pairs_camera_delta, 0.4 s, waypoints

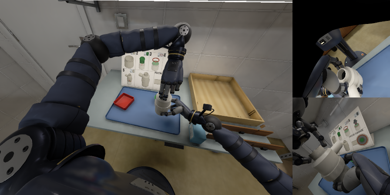R 86 52 512, -97 13 20, 4 -74 67, 61, tips 15 8 125, 24 83 125, 6 84 125, -10 42 56, -22 42 50. L 81 -24 431, 0 68 73, 29 -70 65, 46, tips 15 -16 124, 23 -77 125, 6 -77 125, -10 -40 66, -21 -39 59. Camera 534, 0 -68 -74

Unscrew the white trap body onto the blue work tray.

R: position x=+0 y=+0 z=+0 grip=-15 thumb thumb_x=+4 thumb_y=+37 thumb_z=-7 index index_x=-1 index_y=-19 index_z=-3 middle middle_x=-1 middle_y=-18 middle_z=-4 ring ring_x=+0 ring_y=-1 ring_z=+0 little little_x=+0 little_y=+0 little_z=+0 | L: position x=+0 y=+1 z=+0 rotation rx=+0.5 ry=-0.8 rz=+0.0 grip=-10 thumb thumb_x=+0 thumb_y=-5 thumb_z=+0 index index_x=+0 index_y=+6 index_z=+0 middle middle_x=+0 middle_y=+6 middle_z=+0 ring ring_x=+0 ring_y=+0 ring_z=+0 little little_x=+0 little_y=+0 little_z=+0
